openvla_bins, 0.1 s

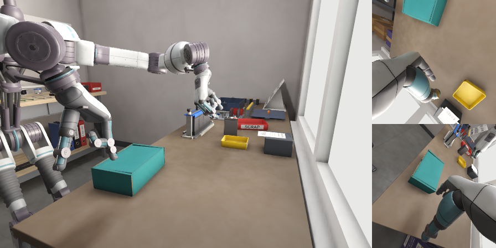R -224 79 489, 6 100 -4, 46 1 89, 85, tips 21 -14 152, 22 129 153, 8 54 93. L 130 -55 879, 67 64 37, 40 -74 54, 16, tips 21 -32 153, 23 -83 155, 9 -54 92. Base. Camera 364, 0 -97 -26

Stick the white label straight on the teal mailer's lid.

128 128 128 128 128 128 183 128 128 128 128 128 128 128 128 128 143 132 138 138 148 126 34 128 128 128 128 128 128 128 128 128 128 128 128
